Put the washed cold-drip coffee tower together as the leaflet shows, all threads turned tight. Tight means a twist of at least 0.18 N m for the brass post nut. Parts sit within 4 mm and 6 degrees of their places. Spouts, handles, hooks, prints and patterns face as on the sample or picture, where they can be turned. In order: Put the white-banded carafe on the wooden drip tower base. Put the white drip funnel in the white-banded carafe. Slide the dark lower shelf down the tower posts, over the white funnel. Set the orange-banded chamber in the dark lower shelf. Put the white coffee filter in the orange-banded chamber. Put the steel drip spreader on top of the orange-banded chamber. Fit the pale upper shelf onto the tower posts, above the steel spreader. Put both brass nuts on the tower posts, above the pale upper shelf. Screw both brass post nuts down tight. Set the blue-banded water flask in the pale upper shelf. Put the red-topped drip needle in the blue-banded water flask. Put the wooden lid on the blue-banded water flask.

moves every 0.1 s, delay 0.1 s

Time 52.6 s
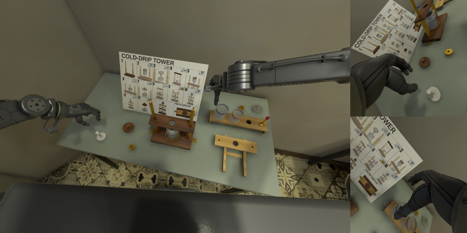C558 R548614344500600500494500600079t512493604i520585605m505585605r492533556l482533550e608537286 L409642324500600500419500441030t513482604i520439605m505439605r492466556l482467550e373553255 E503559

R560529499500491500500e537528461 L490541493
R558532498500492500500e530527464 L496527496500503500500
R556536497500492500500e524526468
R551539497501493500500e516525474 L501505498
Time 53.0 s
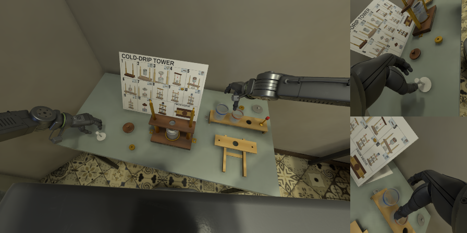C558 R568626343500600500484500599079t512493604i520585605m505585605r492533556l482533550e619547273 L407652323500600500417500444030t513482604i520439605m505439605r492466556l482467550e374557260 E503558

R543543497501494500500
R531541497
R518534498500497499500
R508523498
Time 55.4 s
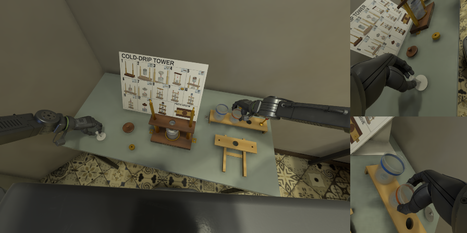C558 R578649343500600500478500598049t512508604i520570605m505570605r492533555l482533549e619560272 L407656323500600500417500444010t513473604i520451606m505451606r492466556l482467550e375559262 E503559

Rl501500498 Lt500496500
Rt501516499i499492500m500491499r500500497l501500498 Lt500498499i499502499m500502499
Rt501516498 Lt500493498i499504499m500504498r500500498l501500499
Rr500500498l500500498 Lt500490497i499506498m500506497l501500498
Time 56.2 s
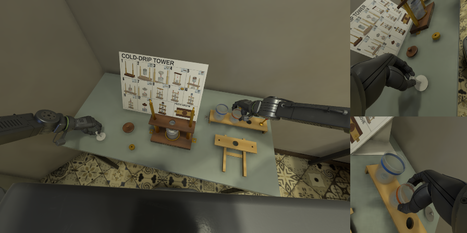C558 R578649343500600500478500598048t512509605i520569605m505569605r492533550l482533545e619560272 L407656323500600500417500444006t513471604i520453605m506452605r492466552l482467547e375559262 E503559

Lr500500498l500500498
Rr500501499l500501499
Lm499506498r500500498l500499498
hold
hold
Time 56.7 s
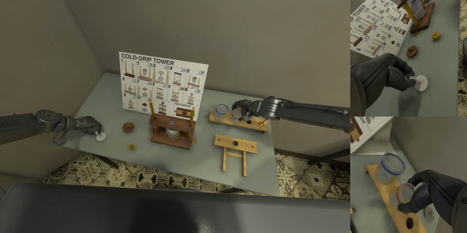C558 R578649343500600500478500598048t512509605i520569605m505569605r492534549l482534544e619560272 L407656323500600500417500444006t513471604i520453605m505452605r492467550l482466545e375559262 E503559

R500492499r500501499l500501499 L501490499r500499498l500499498
R500481499 L502479500
R500464499e506479494 L507462502
R499450499e508472491 L512450503501499500500
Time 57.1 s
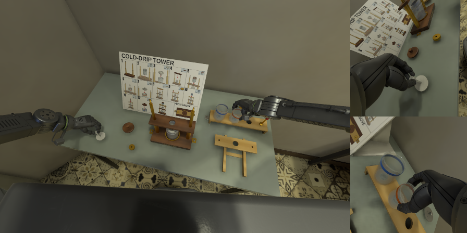C558 R578646342500600500478500598048t513509605i520569605m505569605r492535548l482535543e620557270 L407651323500600500417500444006t513471604i520453605m505453605r492466548l482465543e374556259 E503559

R495441499r499501499e509474488 L519442505501498500500t500490497r500499499
R491438498500500501500e509479486 L524439507500497500500t500489496i499505498m500506497
R485438498e506481489 L528438509500496500500t500487496i498506498e498494492
R479439498e502481495 L530438510500496500500t500486495i498507498m500507496r499499500e499495494
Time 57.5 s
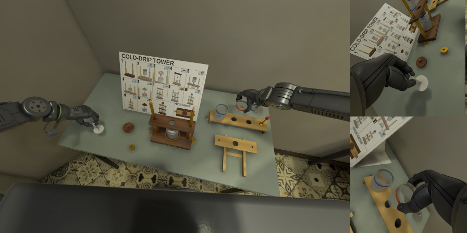C558 R576626343500600500479500598048t513509605i520569605m505569605r491535547l482535543e623549266 L414632325500600500418500442006t513471604i520454605m505453605r492465547l482465543e372552252 E503559

R471444498e497481504 L531440510500495500500
R464449497 L531440510500495500500t500487495
R455456496 L531440510500496500500t500488496i499506498
R448464496 L532440510500496500500t500489496i499505498m500507497
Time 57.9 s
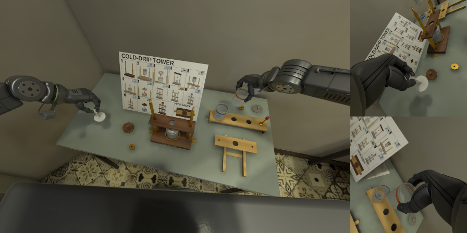C558 R566607342500600500479500598048t513509605i520569605m505569605r491536547l482535543e621542268 L425611329500600501421500438005t513471604i520454606m505452605r491464547l482465543e372550252 E503559

R442474495 L532441510500496500500
R440483494e471486539 L532441510500496500500t500490497m500506497
R438491492t500516498r500501500e466488541 L531442509500497499500
R437497491e461490542 L530445508500497499500i499504498
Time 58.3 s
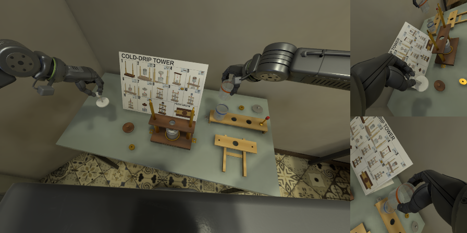C558 R546599341500600500479500598048t513509605i520569605m505569605r491536547l482535543e613538280 L436590333499600501424500434006t513471604i520454605m506452605r491464547l482465543e374546260 E503559

R437502489 L524456506
R437505487 L518467504
R438508485e451497537 L510481501t501488496m499507497
R440510481e447499534 Lt501487495i499505498
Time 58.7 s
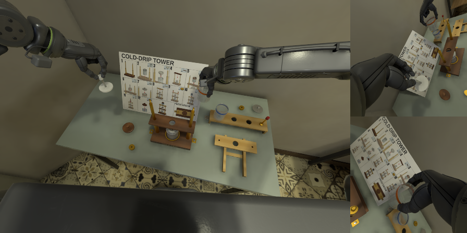C558 R521600337500600500479500598048t513509605i520569605m505569605r491536547l482535543e597536294 L444575335500600500426500433006t513471604i520454605m506452605r491464547l482465543e376542266 E503559

R443512475e447503530 L502497499500500500500i499506498m499508496
R447515470e448501525 L501499499t501487495
R457521468e450498520 Li498506498
R470527470e457499514
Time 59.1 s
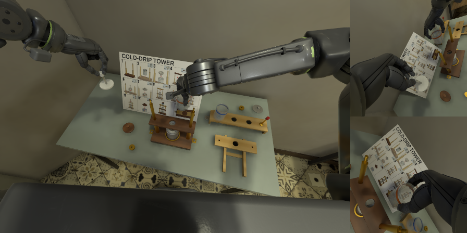C558 R504605330500600500479500598048t513509605i520569605m505569605r491536547l482535543e580536304 L445575335500600500426500433005t513470604i521454605m505452605r491464547l482465543e377542266 E503558

R484527478
R494524487
R499515494
hold
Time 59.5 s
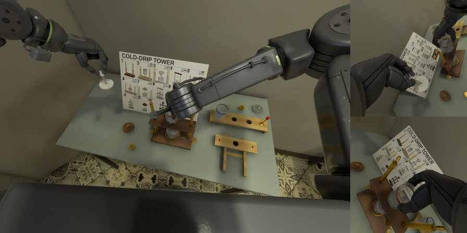C558 R498613323500600500479500598048t513509605i520569605m505569605r491536547l482535543e573539307 L445574335500600500426500433005t513470604i520453605m505452605r491464547l482465543e377542267 E503559

hold
hold
hold
hold
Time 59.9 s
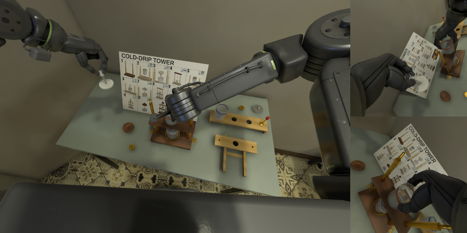C558 R498614323499600500478500598048t513509605i520569605m505569605r491536547l482535543e572539307 L445575335500600500426500433005t513470604i520453605m505452605r491464547l482465543e377542266 E503559

hold
hold
R502499499 L502499498
hold
R502499499
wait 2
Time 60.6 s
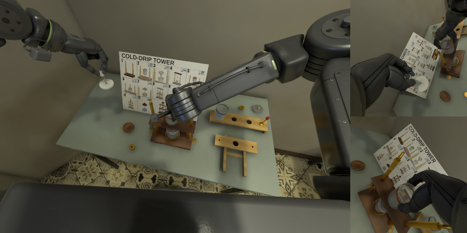C558 R498614323499600500478500598048t513509605i520569605m505569605r491536547l482535543e573539307 L445575335500600500426500433005t513470604i520453605m505452605r491464547l482465543e377542266 E503559

R501500499500500499500
R501503499500500498500 Lt500488496
R501508499
R501513499
R501515499
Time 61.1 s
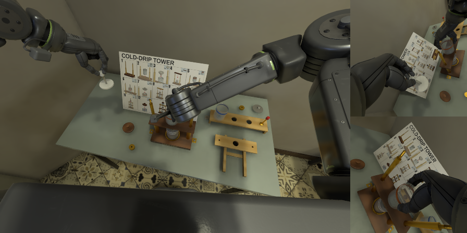C558 R498617323501600500478500598048t513509605i520569605m505569605r491536547l482535543e572541307 L445575335500600500426500433005t513471604i520454605m505452605r491464547l482465543e377542266 E503559

R501514499t499516498m500491498
R501509499
hold
hold
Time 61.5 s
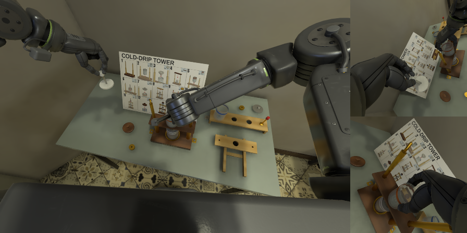C558 R498621323501600500478500598048t512509605i520569605m505569605r491536547l482535543e571544307 L445575335500600500426500433005t513471604i520454605m505452605r491464547l482465543e377542266 E503559

hold
Rt501512499i500494500m500493499
R501500499t500504500i500498500m500498500
Rt500499500i500501500m500501500
Rt500499500i500502500 L503499498
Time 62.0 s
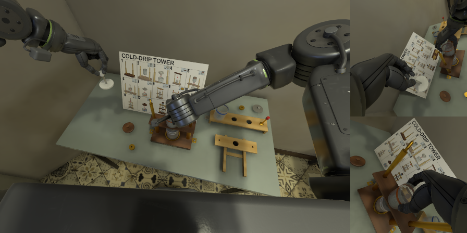C558 R498621323501600500478500598050t511508605i520570605m505570606r491536547l482535543e571544308 L445575335500600500426500433005t513471604i520454605m505452605r491464547l482465543e377542266 E503559

Rt500499500i500502500m500502500 L510499496
R501498499t500498500i500503500m500503500 L520499493500501500500
R501494499t500495500i500506500m500506500r500499501l500500501e499493500 L534499489500502500500
R501486499t501494500i500506500m500506500r500500503l501498502 L546500486500502500500
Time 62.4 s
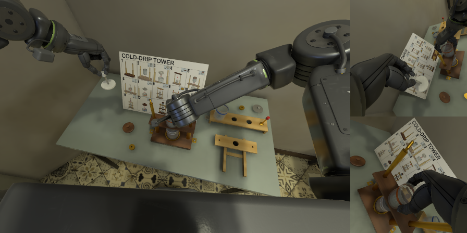C558 R498621323501600500478500598054t511506605i520572606m505572606r491536547l482535543e571543308 L449575334500600500426500433005t513471604i520454605m505452605r491464547l482465543e378541269 E503559

R502475499r500498505l500499504 L554501484500503500500t499492498i499504499m500506497r500499499
R504464498t501498500r500499503 L559503484500504500500
R513454498501499500500r500498504l500500502e520468489 L560506485500505500500t499490497m500507497
R522448497500498500500l500500503e531464483 L561509486500505500500t500488496i499505498m500507496
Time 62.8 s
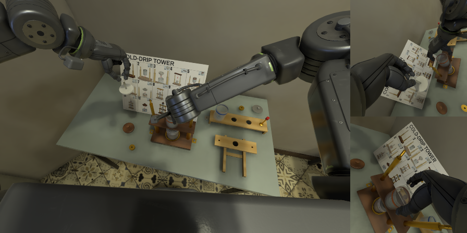C558 R499612323501600500478500598064t512501605i520577606m505578606r491535551l481534546e574536306 L467576329500600500423500436006t512472604i520454605m505452605r491464547l482465543e385538281 E503558

R534447497500496500500r500499503e543463474 L560514487500505499500
R542450497500496501500e552468467 L558519487500504499500t500489496i499504498
R548455499500496501500r500500502l501500501 L553529489501504499500t500490497m499507497
R552460500500496500500l501500501 L546537490501504500500t500489497
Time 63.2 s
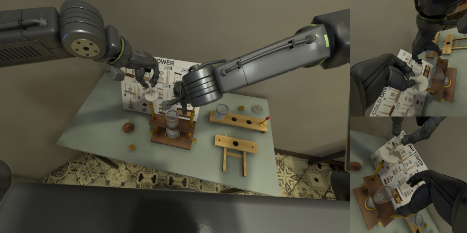C558 R510594322501600501474499597064t513501605i520577606m505578606r491533554l481533549e590524295 L487581325500600500420499440006t512471604i520454605m505452605r491463547l482465543e397536295 E503559

R556465502499495500500 L534545493500504500500t501487496i499505498m499508496
R558470504499495500500 L522547495500503499500t501487495
R560474506499495500500e552507446 L511541497500502499500e511521511
R560478507500496500500e545512447 L504530498t501488496
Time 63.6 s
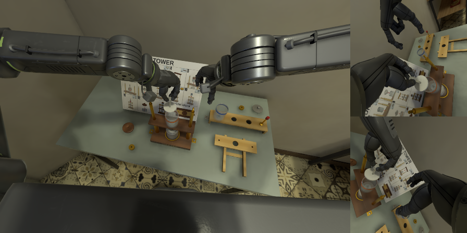C558 R529583323500600500469500595064t513501605i520577606m505578606r491533556l482533550e610524277 L498596323500600499417499444005t512471604i520454605m504452605r491463547l482465543e405543302 E503559

R558481507500497500500e538515450 L501517498
R555484507500497500500
R544488506 Lt500487496
R532492504
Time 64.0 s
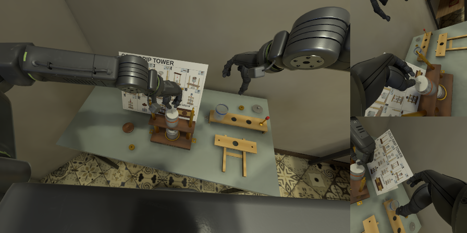C558 R551576326499600500465500594064t513501605i520577606m505578606r491534556l482533550e622530261 L499602323500600500417500444005t512471604i520454605m504453605r491463547l482465543e405545303 E503559

R517495502500499499500
R507498501
hold
hold
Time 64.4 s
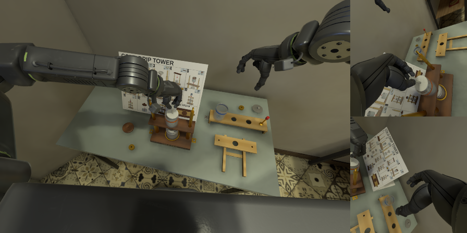C558 R556575327500600500464500593064t513501605i520577606m505578606r491534556l482533550e623531258 L499602323500600500417500444005t512471604i520454605m504452605r491463547l482465543e405545303 E503559

Lt500489496
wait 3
R497499498 L498499500t501487495
L497500500
hold
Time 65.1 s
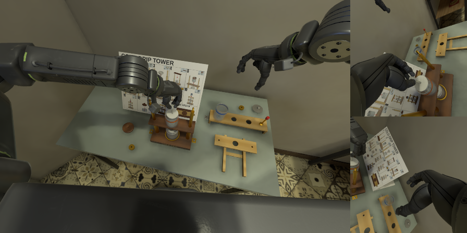C558 R555575327500600500464500593064t513501605i520577606m505578606r491534556l482533550e623531259 L498602323500600500417500444005t512470604i520454605m504452605r491463547l482465543e405545303 E503559

R499499499 Li499506498m501508496
hold
L500499498
hold
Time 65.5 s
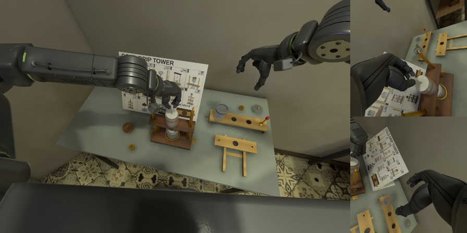C558 R555575327500600500464500593064t513501605i520577606m505578606r491534556l482533550e623531259 L498602323500600500417500444005t513471604i520454605m506452605r491463547l482465543e405545303 E503559

L499500499
L499501500501500499500
L498505500
L499511500501500499500
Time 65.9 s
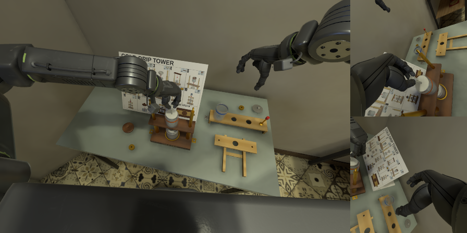C558 R555575327500600500464500593064t513501605i520577606m505578606r491534556l482533550e623531259 L498603323501600500417501444005t513471604i520454605m506452605r491463547l482465543e404546303 E503559

L499517499
L500524499
L500526499
L499526499
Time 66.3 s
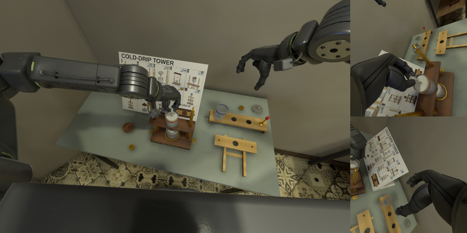C558 R555575327500600500464500593064t513501605i520577606m505578606r491534556l482533550e623531259 L498610323501600501417501444005t513471604i520454605m506452605r491463547l482465543e405551303 E503559

L499523499
L499518499
L499512499
hold
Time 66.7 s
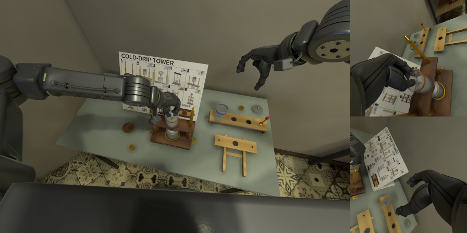C558 R555575327500600500464500593064t513501605i520577606m505578606r491534556l482533550e623531259 L498617323501600501417501444005t513471604i520454605m506452605r491463547l482465543e405555303 E503559

hold
L500500499
hold
Lt502487495i498505498m499509495
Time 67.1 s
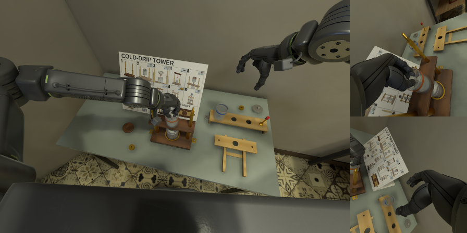C558 R555575327500600500464500593064t513501605i520577606m505578606r491534556l482533550e623531259 L498618323501600501417501444005t513471604i520454605m506452605r491463547l482465543e405556303 E503559

R500500499t500502500i500499500m500498500 Lt502489497i499504499m499507497
R505506502500501500500t500507500i500493500m500492500 Lt500496499i500502500m500503499
R511514506500503500500t500512500i500489500m500488500 Lt499500500i501500500m500499500
R521526512500505500500t500511500i500489500m500488500 Lt499501500i500499500m500498500
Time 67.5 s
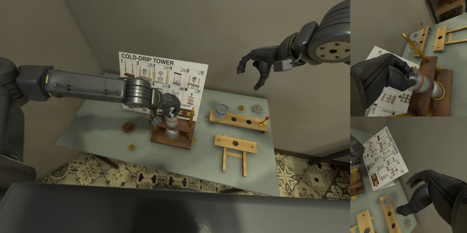C558 R557577328500600500465500594052t513506605i520572606m505571606r491534556l482533550e624532258 L498618323501600501417501444007t513472604i521454606m506452606r491463547l482465543e405556303 E503559

R530535516500507500500t500511500i500489500 Lt499502500i500498500m500498500
R536542520500509500500t500503500i500495500m500494500 Lt500502500i500497500m500497500
R539545521501511500500t500503500i500496500e503514498 L500499499
R540547522501513499500t500499500m500499500 L499495499
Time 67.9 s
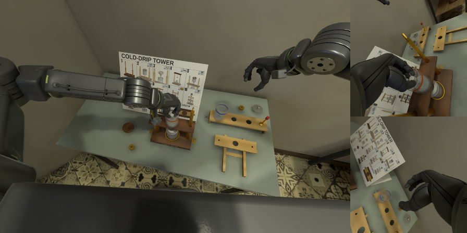C558 R568590335499600499474500597035t513515605i520562606m505562606r491534556l482533550e625538257 L498618323501600501417501444011t512474604i521451606m506449605r491463547l482465543e405556303 E503559

R541547522501515499500t500505499i500496499m500497499r500500499 L499489499t500499500
R541547522500515499500t500501500i500499500m500499500r500501500 L498478499e499484500
R541546522500516500500t500503500i500498500m500498500 L497468499i499497500m500499500r500501503l500500502e496477499
R541546523501516500500i500501500m500501500e496517513 L489459500500499500500l500501503e489472493
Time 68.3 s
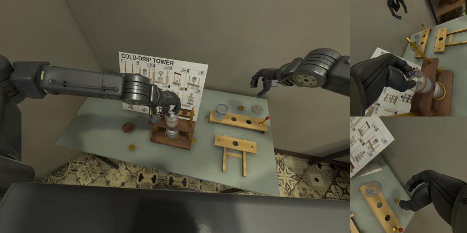C558 R582607343500600499492501600031t513517604i520560605m505560605r491534555l482533550e625542259 L498612323501600501417501444012t513473604i521450606m506448605r491464547l482465543e404551303 E503559

R541546522501517500500t500501500 L480453502500498500500t500501500r500502506l500502505
R540547522501517499500 L468453503500497500500r500500503
R539547522501516499500r500499500 L459456505500497500500r500499503l500500503
R539547522501515499500 L452461506500496500500r500500502l501500501
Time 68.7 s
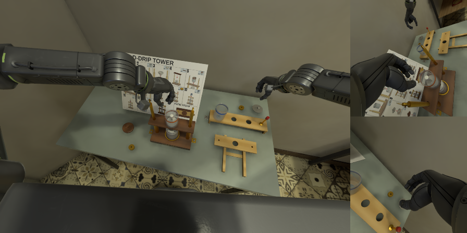C558 R597623351499600499511501599030t513518604i520561605m505561605r492534556l482533550e623548265 L489596325501600501419502442014t512474604i520448606m506447605r491465552l481467548e396542295 E503559

R538548522501515499500 L448466508499496501500l501500501
R538549521501515499500 L446470509499495501500l501500501
R536551520501514500500e479525530 L444473510499495501500r500500501l500500501
R532551518501512500500 L443475511r500500501l500500501
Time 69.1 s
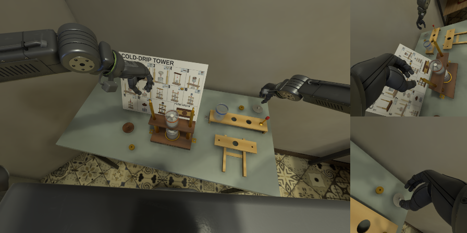C558 R610641358499600499528501596031t513518604i520561605m505561605r492533556l482533550e618556274 L471585328501600501422501437014t512474604i520448606m506447605r491465554l482467549e384540281 E503559

R527550516501509499500 L443476512500496501500
R518542511501507499500 L445478512500496501500r500501501
R510532506 L449481512
R503519502 L459486511499498500500
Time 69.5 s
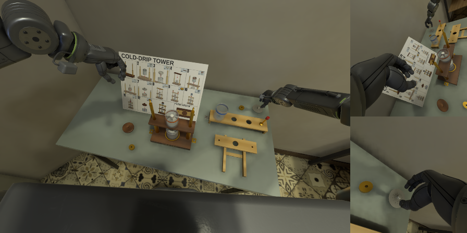C558 R618657362500600500537500593031t513518604i520561605m505561605r492533556l482533550e611566281 L450577333500600501425501434014t512474604i520448606m506447605r492466555l482467550e378542269 E503559

L470490508e496498489
L483494505500499500500
R500500500
hold
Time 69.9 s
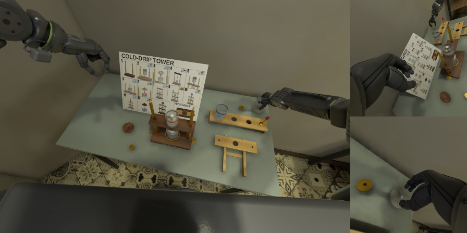C558 R618659363500600500537500593031t513518604i520561605m505561605r492533556l482533550e609568282 L444575335501600500426501433014t512474604i520447606m506447605r492466555l482467550e376542266 E503559

hold
hold
R500505499500501500500t500502500i500499500m500498500
R500511500t500505500i500496500m500495500
R499513500
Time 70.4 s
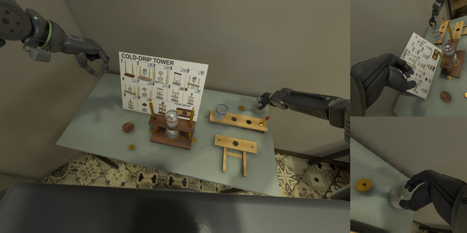C558 R618661363500600500538500593025t513521604i520559605m505558605r492533556l482533550e608569283 L444575335500600501426501433014t512474604i520447606m506447605r492466555l482467550e376542266 E503559

R499511499t500505500i500496500m500495500
Rt500504500i500496500m500495500
Rt500504500i500496500m500495500
Rt500504500i500496500m500495500
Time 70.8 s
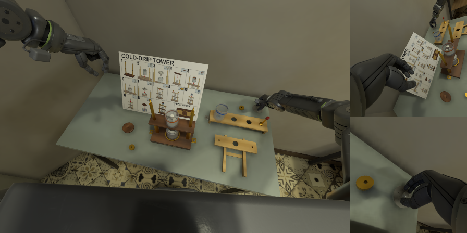C558 R618664363500600500538500593016t513525604i520554605m505553605r492533556l482533550e607571284 L444575335500600500426501433014t512474604i520447606m506447605r492466555l482467550e376542266 E503559

R500499499t500504500i500496500m500495500
Rt500504500i500496500m500496500
Rt500504500i500495500
Rt500504499i499499500m500498499
